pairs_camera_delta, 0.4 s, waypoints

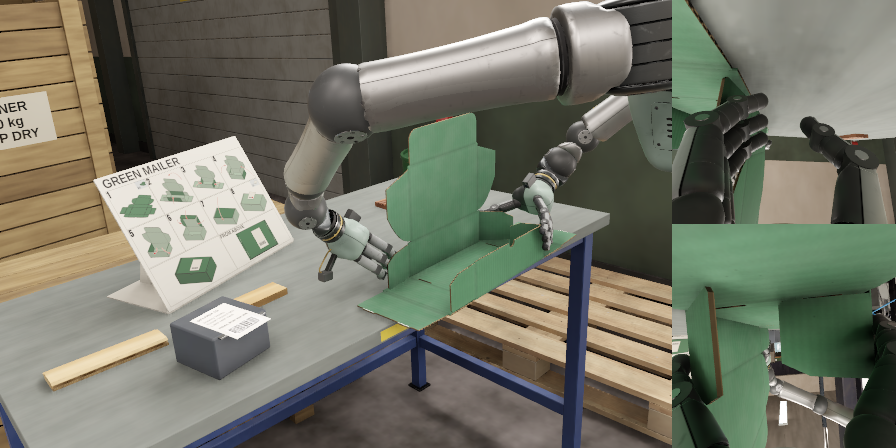R 381 16 1357, -62 68 -39, 66 18 -73, 126, tips 0 -98 129, 23 85 140, 0 89 137, -23 90 137. L 79 77 1267, 58 45 68, -68 -20 70, 33, tips 0 26 145, 23 -24 146, 0 -24 146, -23 -24 146. Base. Camera 541, -8 -94 -33

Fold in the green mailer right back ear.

R: position x=+0 y=+1 z=+1 rotation rx=+0.4 ry=+0.0 rz=+0.4 grip=-1 thumb thumb_x=+0 thumb_y=+7 thumb_z=+6 index index_x=+0 index_y=-6 index_z=+3 middle middle_x=+0 middle_y=-3 middle_z=+1 ring ring_x=+0 ring_y=-5 ring_z=+3 | L: position x=+49 y=+4 z=-13 rotation rx=+4.9 ry=+11.6 rz=-2.6 grip=-2 thumb thumb_x=+0 thumb_y=-1 thumb_z=+0 index index_x=+0 index_y=+1 index_z=+0 middle middle_x=+0 middle_y=+1 middle_z=+0 ring ring_x=+0 ring_y=+0 ring_z=+0 | base forward=+0 left=+0 turn_left=+0.0
